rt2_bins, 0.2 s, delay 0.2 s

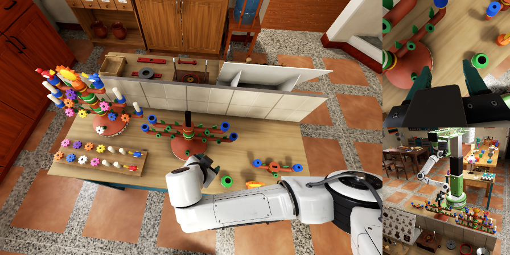R 665 209 134, 54 -19 -82, -34 -94 0, 62. Base. Head 20 63. Camera 502 217 720, 43 16 -89, 35 -94 0

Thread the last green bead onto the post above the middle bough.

0 117 111 114 128 128 101 86 128 128 128 128 128
